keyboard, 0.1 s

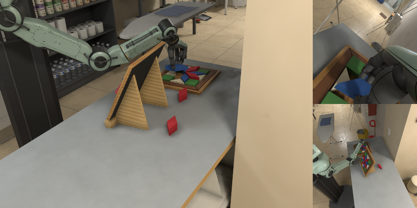R 69 668 1609, 0 100 0, 49 0 87, 36, tips 20 28 149, 31 82 151, 8 83 150, -14 52 67. Base. Camera 755, -3 49 87, 100 5 0

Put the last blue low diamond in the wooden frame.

> f3 s1 e1 x15
